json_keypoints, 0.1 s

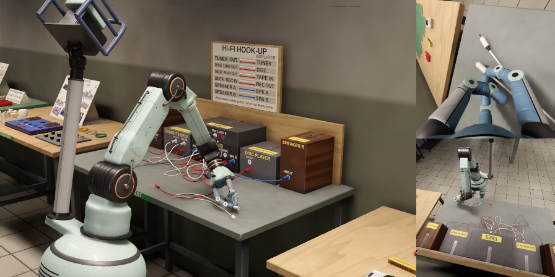R 401 -110 30, -13 -70 -70, 14 69 -71, 14, tips 0 28 100, 7 4 143, -8 4 143. Base. Camera -931 -1426 745, 66 72 -24, 74 -68 0
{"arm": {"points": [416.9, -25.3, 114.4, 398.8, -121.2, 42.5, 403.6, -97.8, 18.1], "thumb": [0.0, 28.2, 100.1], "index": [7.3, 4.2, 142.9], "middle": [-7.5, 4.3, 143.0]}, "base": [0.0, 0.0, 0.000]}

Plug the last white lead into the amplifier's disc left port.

{"arm": {"points": [416.9, -25.3, 114.3, 398.9, -120.4, 41.6, 403.4, -98.6, 19.0], "thumb": [0.0, 27.1, 99.3], "index": [-6.7, -3.8, 132.9], "middle": [6.5, -3.6, 133.0]}, "base": [-0.1, 0.0, 0.000]}
